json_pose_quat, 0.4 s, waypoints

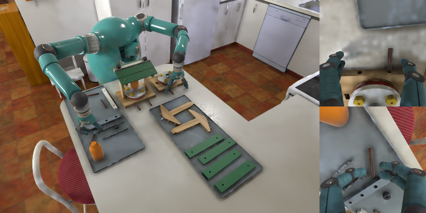R 403 -568 41, 0 0 -100, -83 -55 0, 26, tips 0 -22 129, 12 21 131, -12 21 130. L 520 31 23, 0 -1 -100, -46 -89 1, 126, tips 0 75 145, 12 -74 147, -12 -74 147. Base. Camera 1105 -865 874, -46 56 -69, 78 63 0
{"right": {"position": [0.403, -0.568, 0.041], "rotation": [0.002, 0.881, -0.474, 0.000], "gripper": 0.026, "thumb": [0.000, -0.022, 0.129], "index": [0.012, 0.021, 0.131], "middle": [-0.012, 0.021, 0.130]}, "left": {"position": [0.520, 0.031, 0.023], "rotation": [0.003, 0.971, -0.237, 0.001], "gripper": 0.126, "thumb": [0.000, 0.075, 0.145], "index": [0.012, -0.074, 0.147], "middle": [-0.012, -0.074, 0.147]}, "base": [0.000, 0.000, 0.000]}

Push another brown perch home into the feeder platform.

{"right": {"position": [0.403, -0.568, 0.040], "index": [0.012, 0.020, 0.131], "middle": [-0.012, 0.020, 0.130]}, "left": {"position": [0.519, 0.032, 0.020], "rotation": [0.003, 0.972, -0.237, 0.001], "thumb": [0.000, 0.076, 0.146]}}
